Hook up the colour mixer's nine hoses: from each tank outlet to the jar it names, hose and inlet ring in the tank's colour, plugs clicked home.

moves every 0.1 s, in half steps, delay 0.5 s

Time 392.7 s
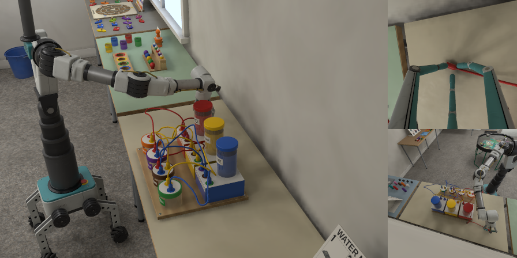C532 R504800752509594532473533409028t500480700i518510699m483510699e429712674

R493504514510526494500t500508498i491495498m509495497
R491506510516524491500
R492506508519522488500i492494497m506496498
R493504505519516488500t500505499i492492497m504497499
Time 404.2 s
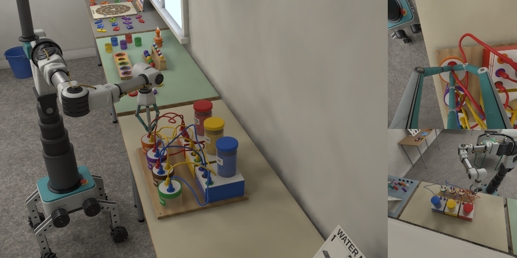C532 R437773676501600500594499467005t500493698i507504698m490505698e382694607

hold
R499510498
R500496500
R501486502t500501500i494497499m506497499
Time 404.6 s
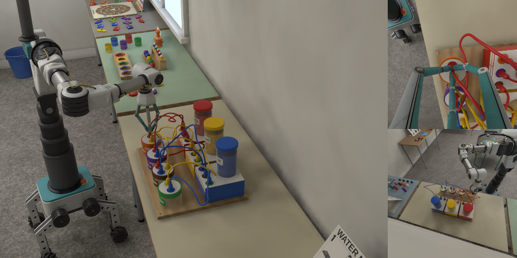C532 R437773676501600500594499467005t500493697i508504698m490505698e382694607

R499480503t500497501i500501500m501500500
R497476503t500488501i509507501m492506501
R497472503t500495501i505504501m496503501
R496460502t500492501i508505501m493504501
R496442502t500492500i508505500m492505500
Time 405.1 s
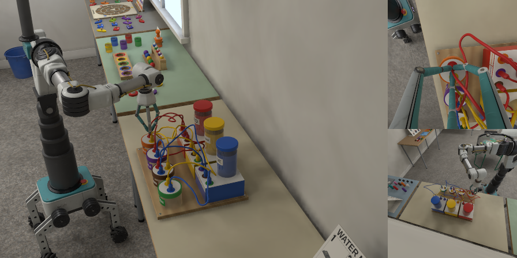C532 R437773676500600500594500467005t500492698i508503699m490505698e382694607

R496412502t500486500i513508500m487507500
R497386503t500489500i511506500m489506500
R497364503t500493500i507504500
R496352502
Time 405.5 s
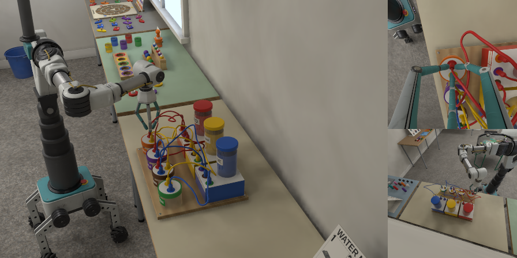C532 R438770676500600500594500467019t500483699i513508700m486508699e382694607

R496346502t500499500
R497348508499500498500t500498500i502501500m498501500
R498372536499500492500t500492500i507504500m493504500
R498402572496500486500t500490500i508505500m492505500e551454539
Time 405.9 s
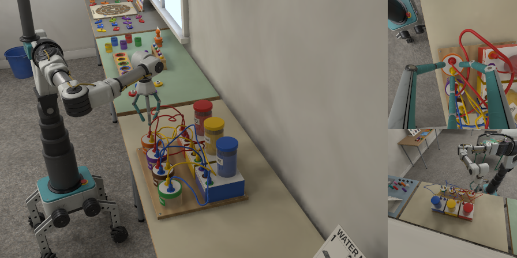C532 R438757676500600500594500467045t500471700i525514700m475514700e382693607

R497446612495500478500t500493500e560448551
R499478637495500472500e563442558
R497502642495500472500e566452564
R496510632496500474500e561452568
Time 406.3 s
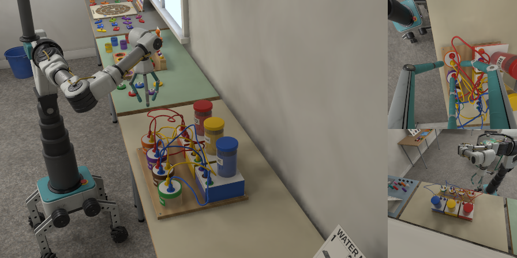C532 R438731677501600500594500467051t500468700i528516700m472516700e387689610

R497512612497500477500e551462561
R498510590499500481500e541474552
R497508566501500487500e529486538
R497506545e518490527
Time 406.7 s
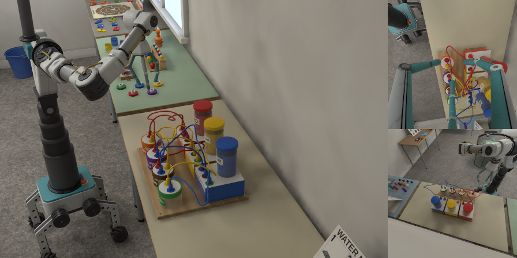C532 R438719692512599498594488467069t500459700i535521700m465520700e398680618

R498502527e508494514
R497498514501498497500e500498500
Re499506498
hold
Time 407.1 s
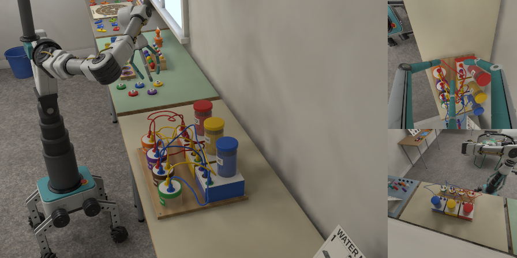C532 R439721712526597495591474467069t500459700i535521700m465520700e408671631

hold
hold
hold
hold
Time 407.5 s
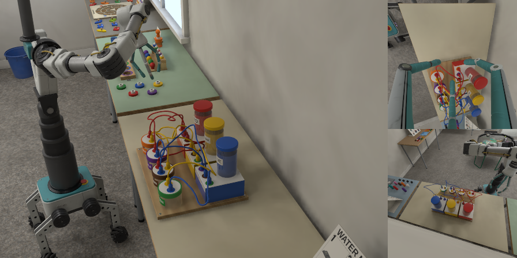C532 R440722718529596496590471467069t500459700i535521700m465520700e411669635

R496498500
hold
R496498500
hold
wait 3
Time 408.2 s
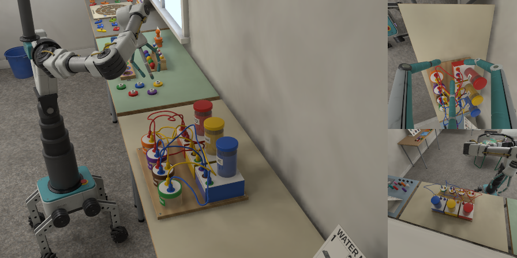C532 R440722719529596496590471468069t500459700i535521700m465520700e411670635

hold
hold
hold
hold
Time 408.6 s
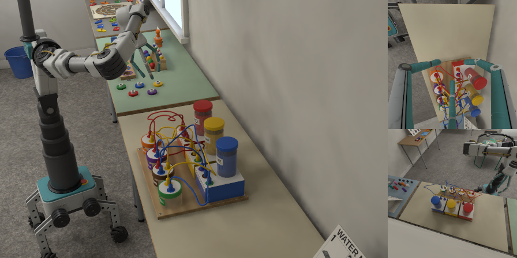C532 R440722718529596496590471468069t500459700i535521700m465520700e411670635

hold
hold
hold
hold
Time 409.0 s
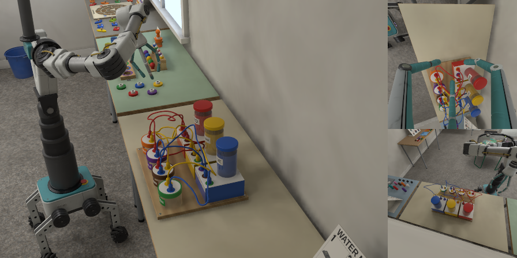C532 R440722718529596496590471468069t500459700i535521700m465520700e411670635

done
